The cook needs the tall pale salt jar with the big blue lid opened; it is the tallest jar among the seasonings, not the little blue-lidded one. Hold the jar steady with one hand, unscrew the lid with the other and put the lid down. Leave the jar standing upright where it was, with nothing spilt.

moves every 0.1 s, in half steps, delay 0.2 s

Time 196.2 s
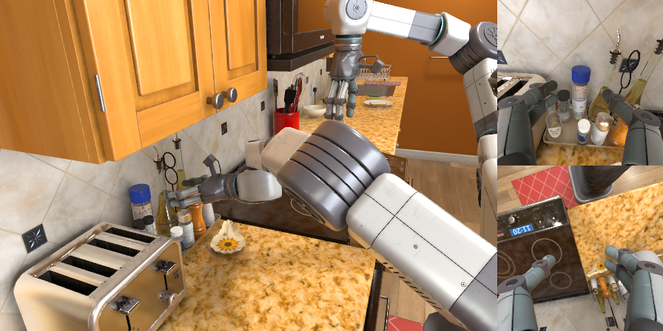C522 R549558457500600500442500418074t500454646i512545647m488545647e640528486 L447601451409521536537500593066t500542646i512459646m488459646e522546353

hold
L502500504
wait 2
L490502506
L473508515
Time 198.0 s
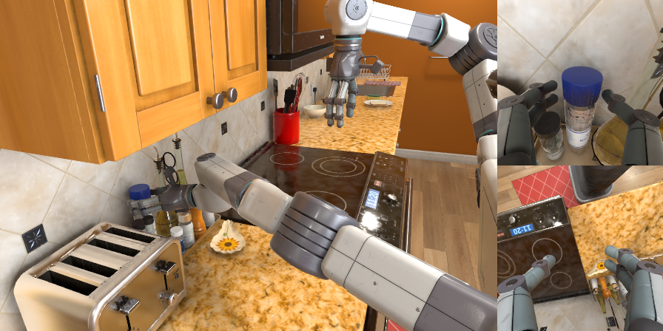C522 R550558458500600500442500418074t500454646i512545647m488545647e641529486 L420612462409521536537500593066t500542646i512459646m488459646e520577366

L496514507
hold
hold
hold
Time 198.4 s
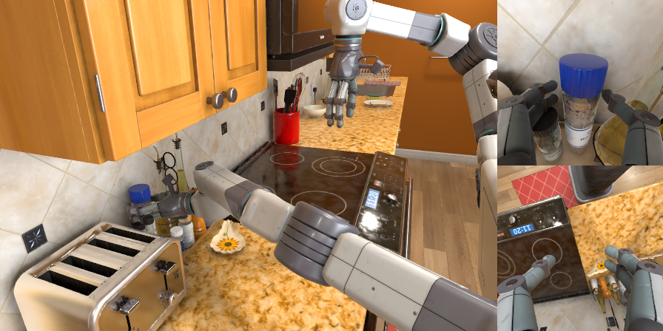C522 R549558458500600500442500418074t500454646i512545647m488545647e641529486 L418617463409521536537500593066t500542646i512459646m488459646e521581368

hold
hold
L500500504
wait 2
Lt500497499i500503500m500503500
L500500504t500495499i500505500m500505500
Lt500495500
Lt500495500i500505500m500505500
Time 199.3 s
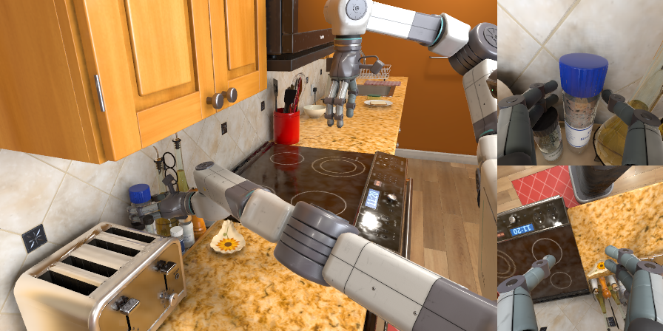C522 R549558458500600500442500418074t500454646i512545647m488545647e641529486 L419617463409521536537500593063t500540645i512460646m488460646e521581368

Lt500495500i500505500m500505500
Lt500495500i500505500m500505500
Lt500501500i500505500m500505500
Lt500501500i500505500m500505500
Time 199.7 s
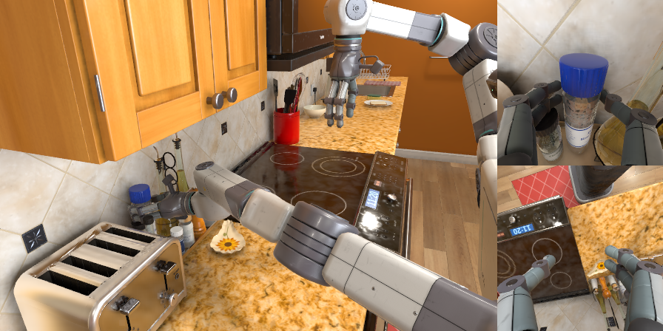C522 R549558458500600500442500418074t500454646i512545647m488545647e641529486 L419617463409521536537500593052t500535645i512466646m488466646e521581368

Li500505500m500505500
Li500505500m500499500
Li500501500m500499500
Lt500482496i500511497m500512497
Lt500467489i500523493m500525493
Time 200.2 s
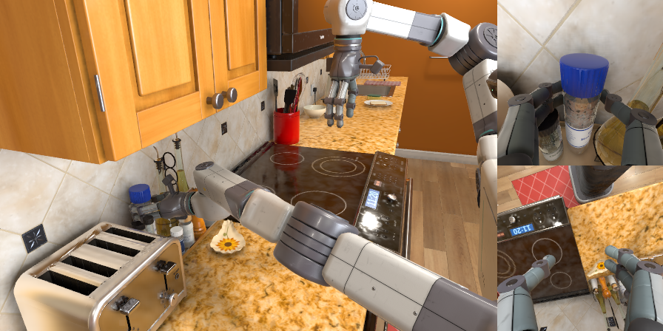C522 R549558458500600500442500418074t500454646i512545647m488545647e641529486 L418617463409521536537500593048t500536645i512471647m488470646e521581368

Lt500459481i500532487m500532488
L500496504
L501482503t500459481i500533487m500533488
L502460504t500460482
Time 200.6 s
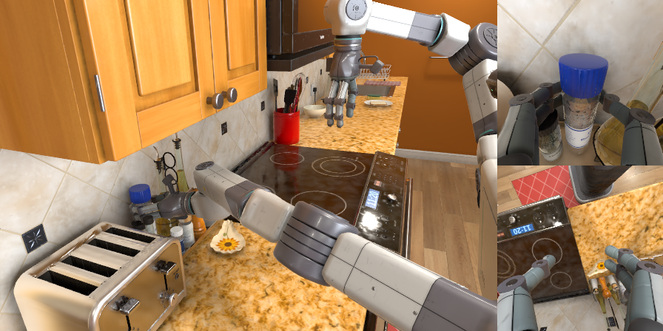C522 R549558458500600500442500418074t500454646i512545647m488545647e641529486 L419617463409521536537500593042t500532645i512472646m488472646e521581368

L505438503501500503500
L515426502
L528418495501500505500
L542420492504500509500
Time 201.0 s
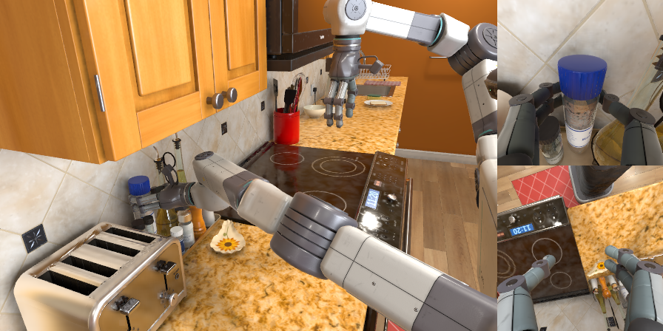C522 R549558458500600500442500418074t500454646i512545647m488545647e641529486 L420606463409520536537500593042t500531644i512472646m488472646e520573365

L560438484504500509500
L578456476
L592478468501500503500
L597492463e498424439
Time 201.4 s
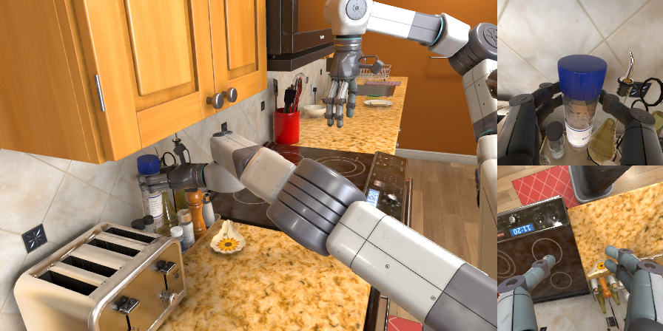C522 R549558458500600500442500418074t500454646i512545647m488545647e641529486 L432593458408514537538500593042t500531644i512472646m488472646e520556357

L601502464e504430440
L602504466498500499500e506440446
L601514473498504496500e502452448
L602520478498508496500e503458451
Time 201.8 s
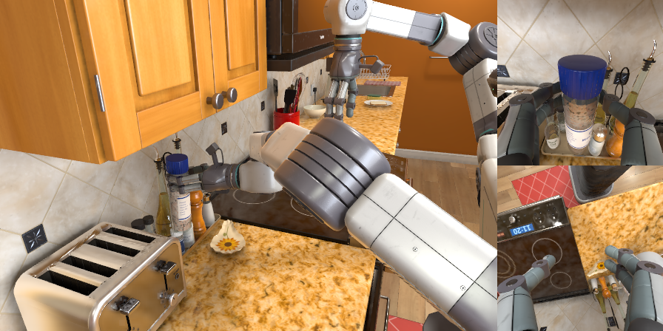C522 R550558458500600500442500418074t500454646i512545647m488545647e641528486 L451592451408514538538500592042t500531644i512472646m488472646e522545351

L601524480498508496500e502464455
L606526480498508496500e503468458
L603524481499510495500e504470461
R503504499 L605526482499510495500
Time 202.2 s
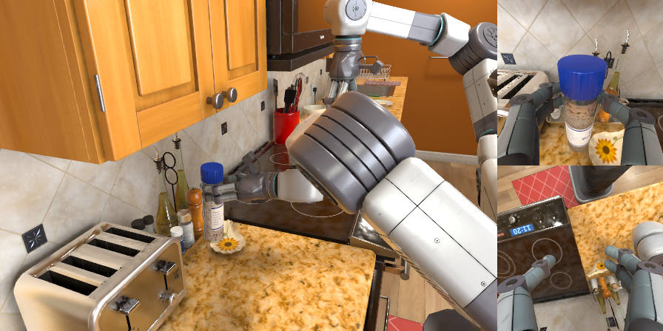C522 R549558458500600500442500418074t500454646i512545647m488545647e641529486 L473597445411517542543501590042t500531644i512472646m488472646e525537346

R491518488500502500500 L603524481498510496500
R476536473500506500500 L603528481497510498500
R459550458500508500500 L601530480498508499500e507482483
R451560449500510500500e417468464 L601530480500508500500e509484492
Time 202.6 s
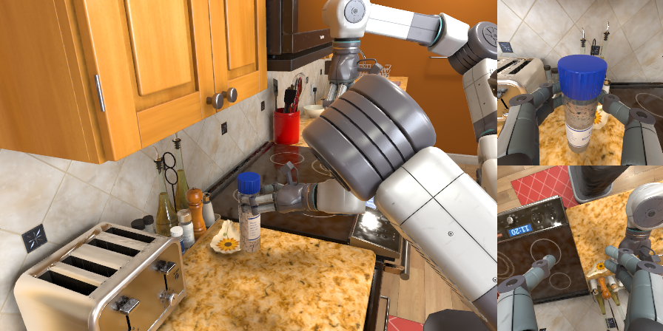C522 R547562455500600500441500419074t500454646i512545647m488545647e638527485 L498603440416520550551500586042t500531644i512473646m488472646e530532345

R450564446499510502500e406482474 L600530481500510500500e512488495
R450564446499508502500e398494481 L598530482500510500500e510490499
R451562449499508502500e396496473 L582524485500506500500e506494497
R454564451499508502500e398502474 L564518488500504500500e501494494
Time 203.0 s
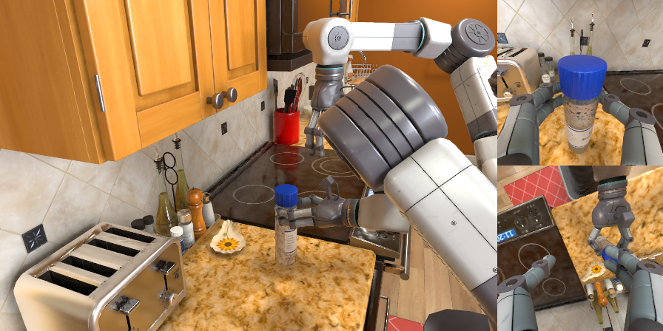C522 R535575443501600500436501424074t500454646i512545647m488545647e625527484 L519609435419521556557500582042t500531644i512473646m488472646e535531351

R467566465499506502500e410510481 L535512495e494492483
R482558483499504502500e430510485
R496550495e447504484
R503536502
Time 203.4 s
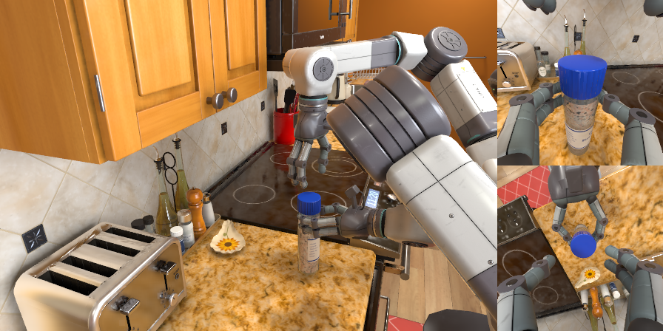C522 R527587435500600500432500426074t500454646i512545647m488545647e614530485 L527612433421521557558500581042t500531644i512473646m488472646e537532354

R505518503
hold
hold
hold
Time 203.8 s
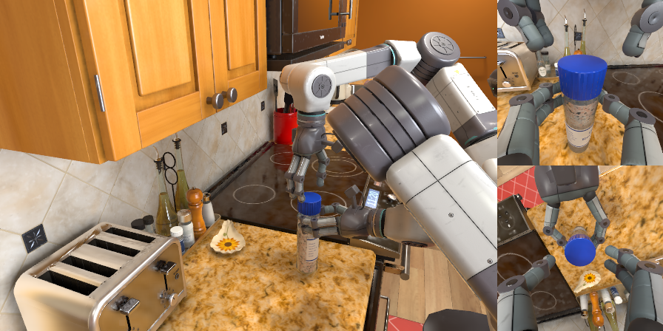C522 R527593434500600500432500427074t500454646i512545647m488545647e612532486 L527612433421521557558500581042t500531644i512473646m488472646e537532354

R504512505t500502500i500497500m500497500
R505524503t500504500i500495500m500495500
R504530500t500504500i500495500m500495500
R503530502t500504500i500495500m500495500
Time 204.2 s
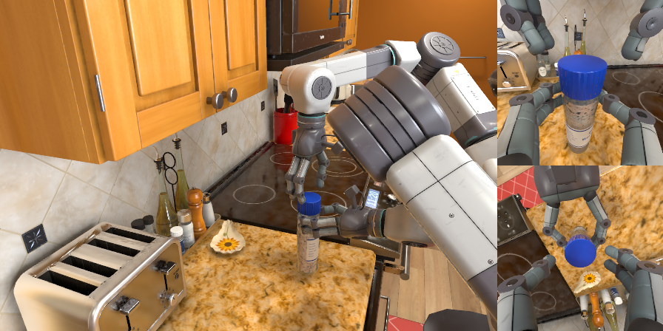C522 R527595434500600500432500427072t500455646i512543647m488543647e612533487 L527612433421521557558500581042t500531644i512473646m488472646e537532354

R503524502t500504500i500495500m500495500
R505516503t500505500i500495500m500495500
R505508503t500505500i500495500m500495500
Rt500505500i500495500m500495500
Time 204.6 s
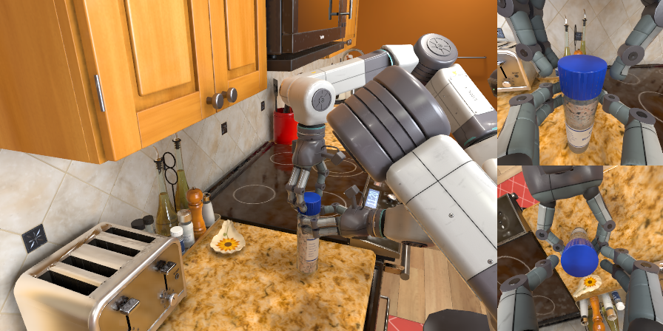C522 R527600433500600500432500427061t500460646i512537647m488537647e611533487 L527612433421521557558500581042t500531644i512473646m488472646e537532354

Rt500505500i500495500m500495500
Rt500505500i500495500m500495500 Lm500533487
Rt500502500i500495500m500495500
Rt500502499i500499500m500499500
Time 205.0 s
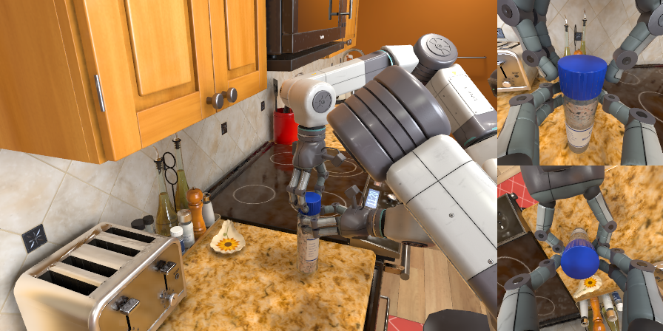C522 R527601433500600500432500427048t500466646i512531647m488531647e611534487 L527612433421521557558500581042t500531644i512473646m488472646e537532354

Rt500518495i500488497m500488497
Rt500533488i500476493m500476493
Rt500542480i500468488m500467488
R502500504500496500500i500468488 L503500502
R502500504500468500500t500541480i500467487m500467487e460498482
R502500504500436500500t500541481
R502500504500412500500t500540481e455510490
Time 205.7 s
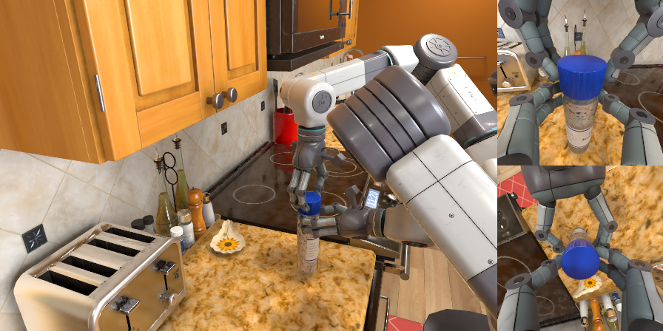C522 R527601434500600500435500424044t500469645i512530646m488530646e610535488 L527612433421521557558500581042t500531644i512472646m488472646e537532354

R502498504500398500500
R503498502499392502500e455512490 Lt500457480i500529489m500528490
R500500504501394503500 Lt500462482i500526490m500528490
R498500508501392503500e455508486
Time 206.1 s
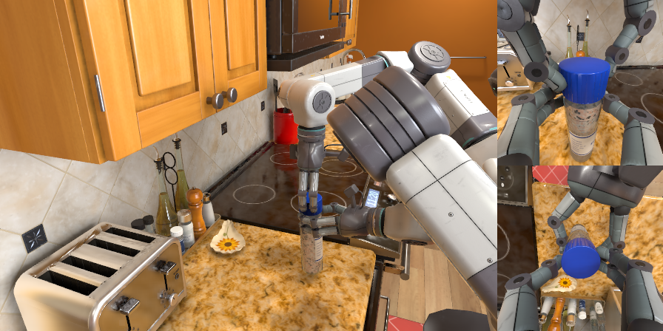C522 R527601433501600499484500401043t500469645i512530646m488529646e609538490 L526612434419521555556500583035t500529645i512478644m488476644e537532355

R497502514502392504500e452512487 L513500494499506502500t500472485
R496502516504392505500e454512488
R492502518506394506500e454506483 Li500513495m500515493
R490502517505394507500e455502481 Lt500471483i500517494m500518493
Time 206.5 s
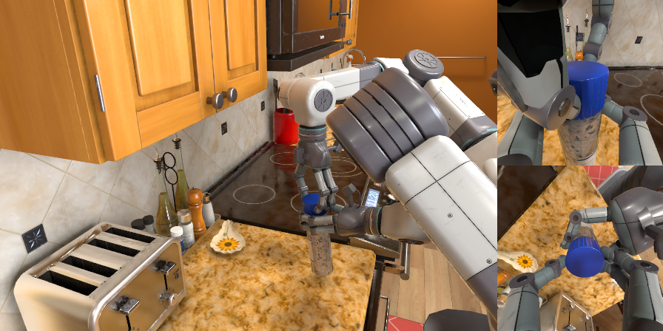C522 R528600432503600497565496424043t500476644i512537645m488536646e606545494 L525612435419520556557499582007t500515642i512492640m488491641e537533355

R490504517505394507500e455502481 L520500489t500475485i500513496
R489506519506392510500e457504482 Lt500479487i500509497m500512496
R489508519505392512500e459506483
R487506518503394511500e461504484 Li500508496
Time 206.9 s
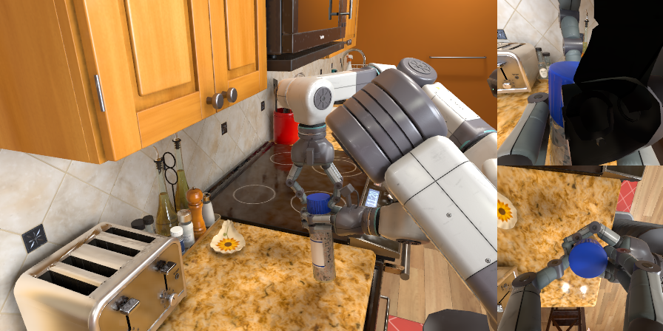C522 R529599431505600497598495481044t500479643i512541646m488539645e604548495 L524612435419520555556500583000t500507639i512501638m488500639e537533355

R488506516503394511500e461504484 Lt500474484i500513494m500515493
R491506516503394511500e462502483 Li500514494m500515493
R491508516501394510500m500462491e471486479 Lt500475483
R492508514502394508500e471484479 Lt500473481i500516492m500516492
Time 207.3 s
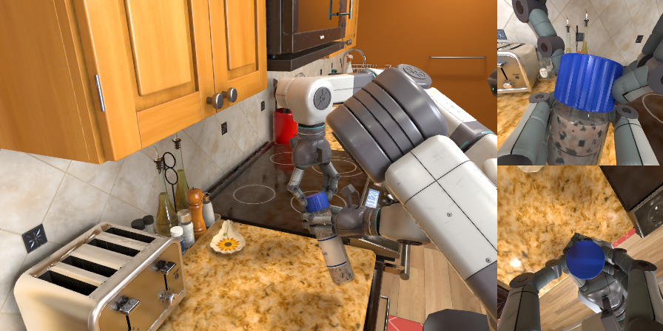C522 R528599432504600498578498563044t500474644i512535647m488535643e602553497 L525613435419520555556501583000t500506641i512502639m488501639e537533355

R495508513502394508500e465494480 Li500517491m500516491
R497508514503394506500e467486477 Lt500473481i500519490
R500510512502396504500i500475490m500463487e465482473 L509494496
R503508511503430502500i500478490m500463487e466484476 Lm500516490
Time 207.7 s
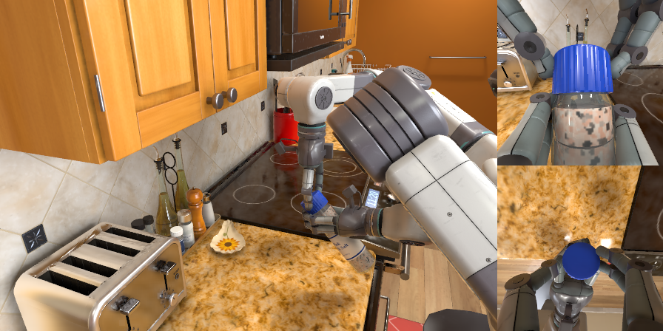C522 R527599432501600499523501597041t500471644i512525646m488532645e603553497 L526613434419521555556500583000t500505641i512501641m488503640e538533355

Rt500533484i500491498m500464486e466488478 Lt500472480
Ri500496500m500466486
R504502500500500500500 L505500503500500500500
Rt500529486
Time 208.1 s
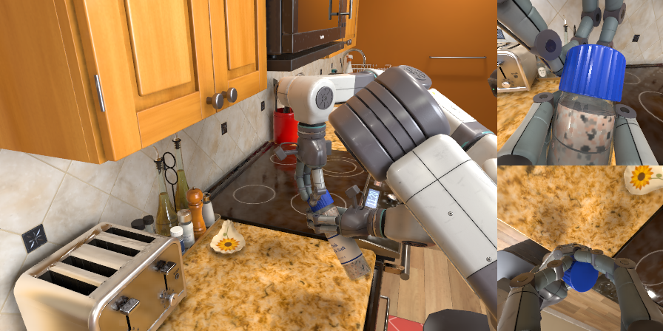C522 R527599432500600499474501597014t500482640i512499636m488528647e603553497 L528613434420520557558501581000t500506641i512504640m488503640e538533355

Rt500528486i500496499m500460483 Li500516490m500517490
Rt500518491i500493498m500474489 L500496500t500476483m500518490
Rt500514493i500487495m500486495 Li500516491m500516491
Rt500515492i500486494m500485494 Li500517490m500517490
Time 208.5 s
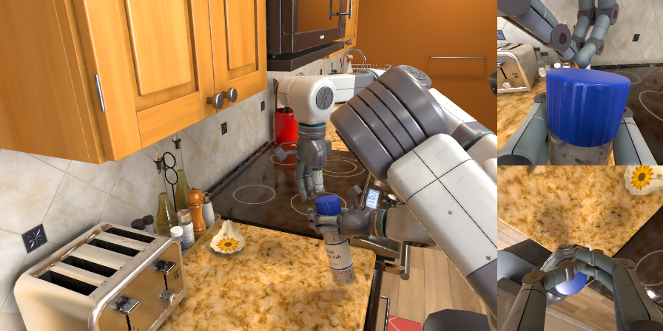C522 R527599432500600499474501597000t500501634i512502639m488503638e603552497 L528613435420520557558501581000t500500639i512505640m488505640e538533356

Rt500516491i500485494m500484493
Rt500487509i500510507m500508506 Li500517489
Rt500491508i500507507m500506506 Lt500477484
Rt500488506i500511505m500509504
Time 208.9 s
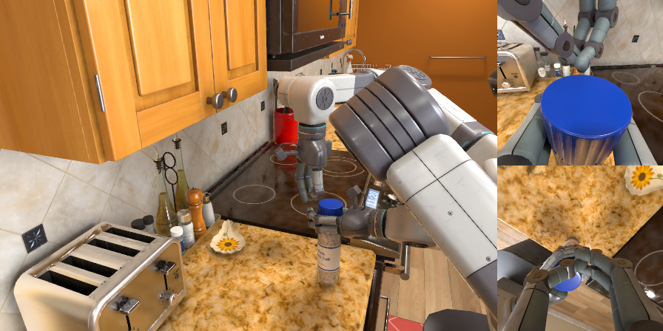C522 R527599432500600499474501597000t500501637i512501640m488502641e603552497 L528613434420520557558501581000t500500639i512506640m488505640e538533356

R503496502500510500500t500485503i500513502m500511502 L502506501498500496500
R503488502503526499500t500483501i500516500m500515500 L499512502i500518489
R503488502503544499500t500482500i500517500m500517500 L499516502499500497500
R502496504502560501500t500482500i500518500m500518500e469474470 L501516503m500517489
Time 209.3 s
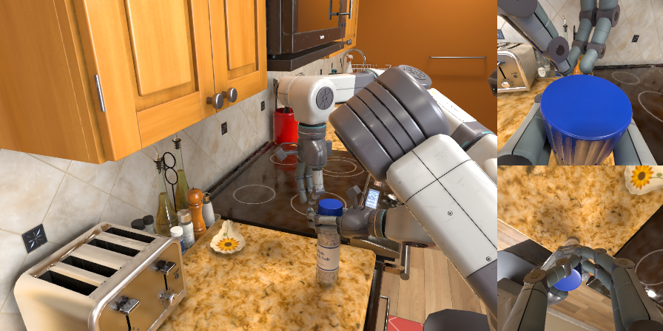C522 R527598432500600499480501598012t500485645i512514647m488514647e603551496 L528614434420521557558501581000t500500640i512506640m488506640e538533356

R504500505500568500500t500483500i500518500m500518500 L502512501499502497500
R504502505500568500500t500483501i500518500m500518500 L501508503i500518488
R503502502500550500500t500488500 L501506503
hold
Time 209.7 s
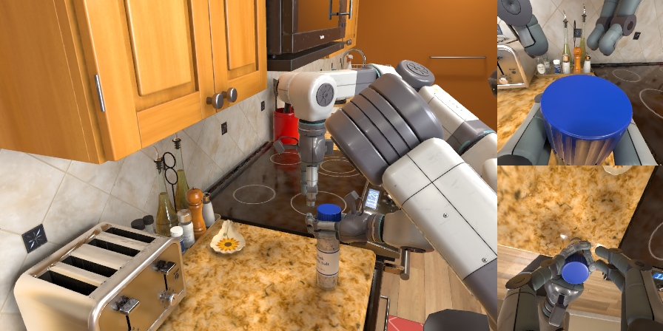C522 R527597432500600500518500598050t500466645i512533647m488532647e604549495 L527616434421521557559500581000t500500640i512506640m488506640e537535357

R502502504500504500500 Lt500477484
hold
Lt500479486i500517489m500515490
L502504504501500503500t500490495i500508496m500507496
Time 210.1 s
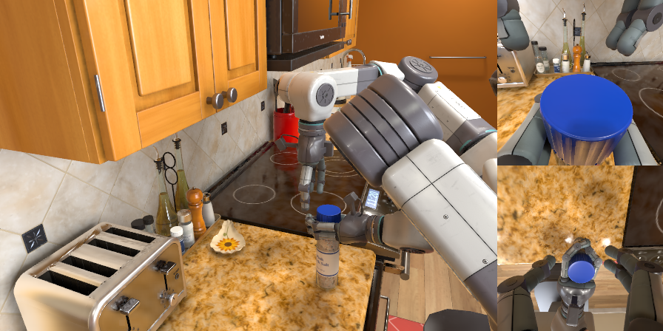C522 R527597432500600500539500592073t500454645i512545647m488544647e604547495 L527617434421522558559500581000t500500640i512506640m488506640e537535357

R503500502 Lt500501500i500500501m500500501
Li500499500m500499500
Lt500500499i500499499m500499499
Lt500501499i500498499m500498499
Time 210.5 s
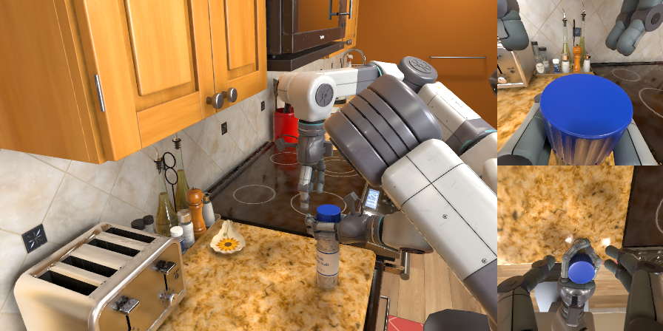C522 R527597432500600500539500592074t500454645i512545647m488545647e604547495 L527617434421522558559500581000t500503641i512504641m488505641e537535357

Lt500503500i500496500m500497500
Lt500517503i500480504m500483504
Lt500529505i500467507m500474506
Lt500535506i500461508m500471507
Lt500527503i500467503m500470504
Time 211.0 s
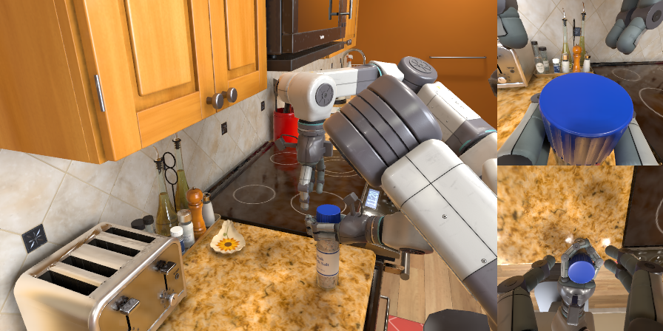C522 R527597432500600500539500592074t500454645i512545647m488545647e604547495 L527617434421522558559500581000t500506639i512498640m488501640e537535357

Lt500518501i500480501m500475502
Lt500508500i500491500
Lt500503500m500491500
hold
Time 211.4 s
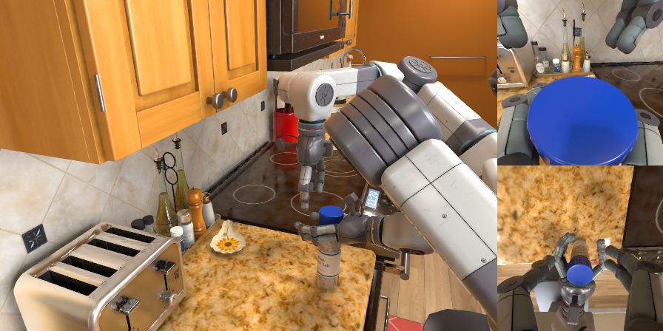C522 R527597432500600500539500592074t500454645i512545647m488545647e604547495 L527617434421521558559500581063t500542645i512459647m488464647e537535357

Lt500499501i500501500m500499500
hold
hold
hold
hold
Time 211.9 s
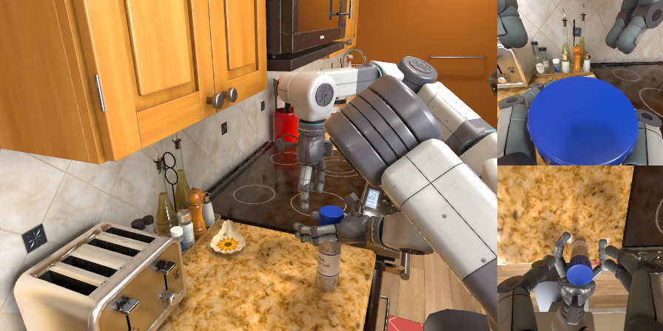C522 R527597432500600500539500592074t500454645i512545647m488545647e604547495 L527617434421521558559500581066t500542646i512459647m488458647e537535357

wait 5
L508502498
L516502493
R512502500 L523504488e481496477
R524506495e471490481 L531506483e469508478
R533508491e475492483 L534506480e472508480
R539510488e478488483 L534508480501498503500e472510484
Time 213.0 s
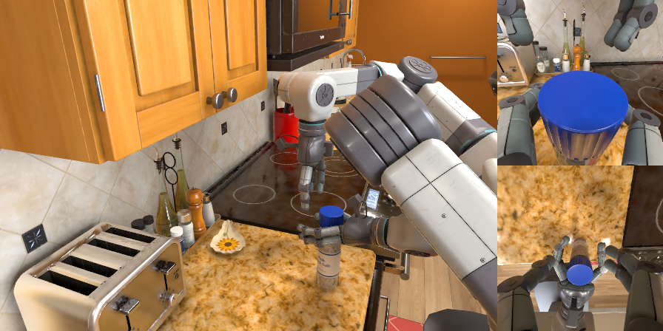C522 R528597431500600500539500592074t500454645i512545647m488545647e605547495 L531618432421521558559500581066t500542646i512459647m488459647e536536358

R539508488e479484481 L528506484e477506484
R534508489 L523504488
R522506494 L516504493
hold
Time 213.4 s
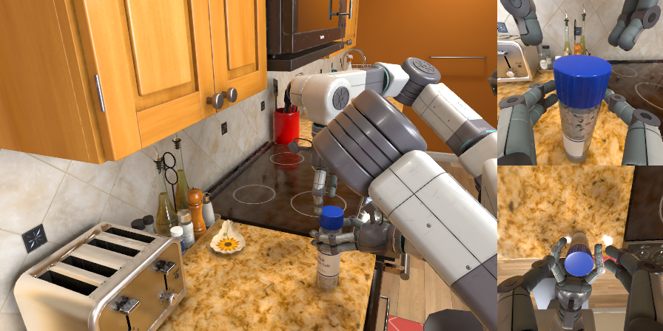C522 R535599429500600500539500592074t500454645i512545647m488545647e608548497 L536618428420520557558500581066t500542646i512459647m488459647e534539359

hold
R502502504 L502502504
hold
hold
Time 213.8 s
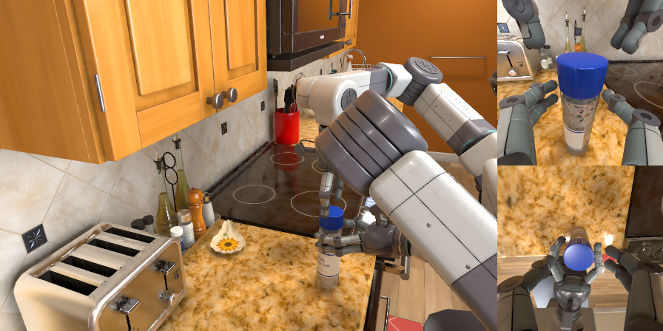C522 R537599427500600500539500592074t500454645i512545647m488545647e609548497 L538619426420520557558500581066t500542646i512459647m488459647e535540360

hold
R503500502 L505502503
hold
hold
R507514500t500501500i500499500m500499500
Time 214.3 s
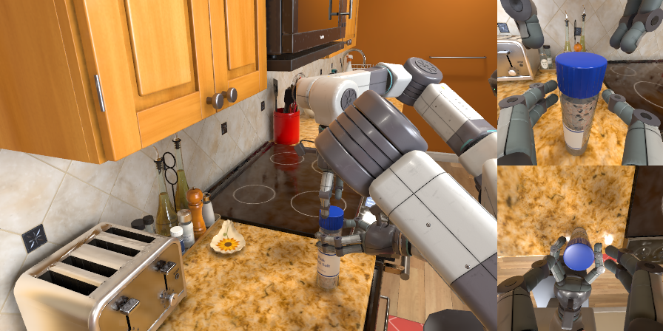C522 R537599427500600500539500592074t500454645i512545647m488545647e609548497 L539619427420520557558500581066t500542646i512459647m488459647e535540360

R509524496t500505500i500495500m500496500
R510530499
R509530500t500505500i500496500m500496500
R506522501t500505500i500495500m500495500
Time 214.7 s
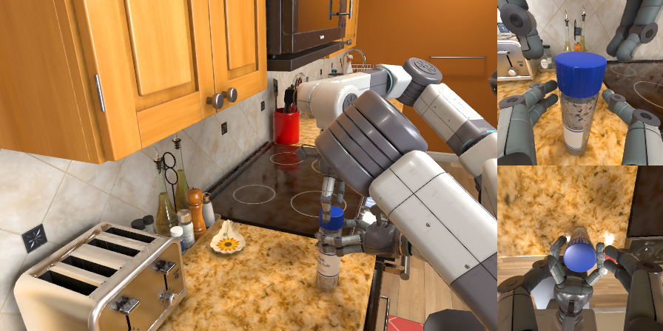C522 R538603426500600500539500592068t500457645i512542647m488542647e608549497 L539619427420520557558500581066t500542646i512459647m488459647e535540360

R503514502t500505500i500495500m500495500 L502502504
R502508504t500505500i500495500m500495500
R502504504t500505500i500495500m500495500
Rt500505500i500495500m500495500
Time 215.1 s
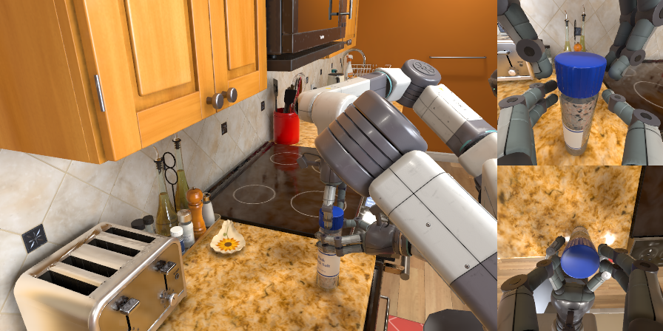C522 R539607426500600500539500592057t500463645i512536647m488537647e608549497 L539619427420520557558500581066t500542646i512459647m488459647e535540360

Rt500505500i500495500m500495500
Rt500499500i500494500m500494500
Rt500499500i500499500m500494500
Rt500516496i500488497m500489497
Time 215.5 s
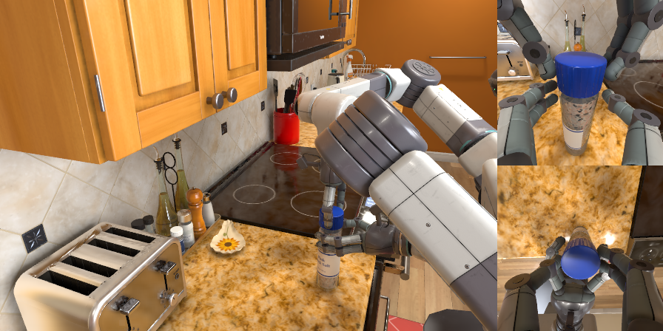C522 R538607426500600500539500592049t500465646i512531647m488531647e608550497 L539619427420520557558500581066t500542646i512459647m488459647e535540360

Rt500534488i500477493m500478493
Rt500544480i500468488m500469488
Rt500541480
R501498505501510503500t500541480i500467487m500467487
R500496507501522503500i500466487e464482475
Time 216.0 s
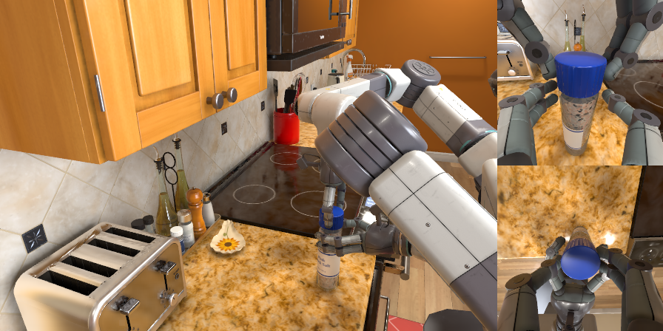C522 R538607426500600500539500592044t500469645i512530647m488530647e608550497 L539619427420520557558500581066t500542646i512459647m488459647e535540360

R500496509500530500500
R497496510500538500500
R499496506500560500500
R502498504500578500500e468466468
